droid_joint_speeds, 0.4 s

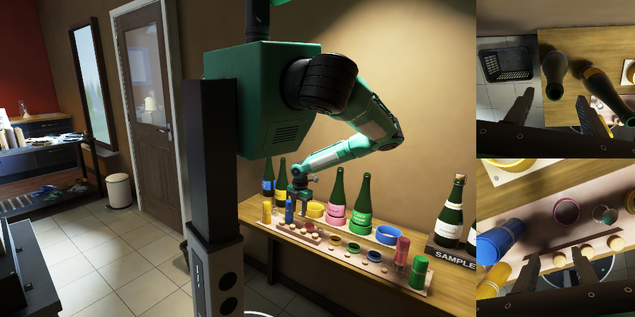R joints 66 -6 -125 85 65 -58 99, 365 116 97, 0 1 -100, 13 -99 -1, 46. L joints 84 76 -108 99 84 -67 29, 504 514 301, 0 0 -100, 7 -100 0, 62. Torso joints 864. Base. Camera -431 -683 700, 49 82 -30, 85 -52 -2

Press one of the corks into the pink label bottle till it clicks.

[-0.18, -0.02, 0.01, 0.05, -0.22, -0.10, -0.20, 0.58, 0.00, 0.00, 0.00, 0.00, 0.00, 0.00, 0.00, 0.44, 0.000, 0.000, 0.000, 0.000]
